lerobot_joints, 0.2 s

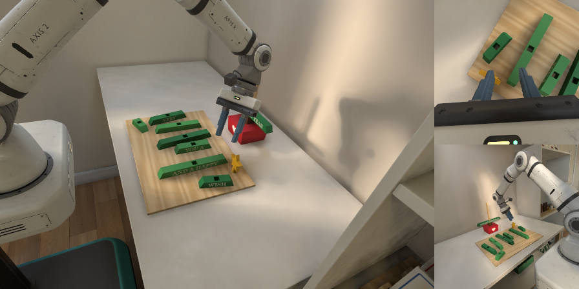R joints 1 42 87 -16 76 -26, 580 -68 125, -39 -26 -88, -54 84 -1, 41. Torso joints 481. Base. Camera 276 -553 529, 39 69 -61, 90 -43 9
{"j1.pos": 1.0, "j2.pos": 41.9, "j3.pos": 86.8, "j4.pos": -15.9, "j5.pos": 75.7, "j6.pos": -26.4, "grip.pos": 37, "t1.pos": 480.5, "forward.pos": 0.0, "left.pos": 0.0, "turn_left.pos": 0.0}

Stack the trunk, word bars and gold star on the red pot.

{"j1.pos": 2.5, "j2.pos": 43.7, "j3.pos": 87.7, "j4.pos": -12.4, "j5.pos": 81.3, "j6.pos": -17.1, "grip.pos": 37, "t1.pos": 480.5, "forward.pos": -0.1, "left.pos": 0.0, "turn_left.pos": 0.0}
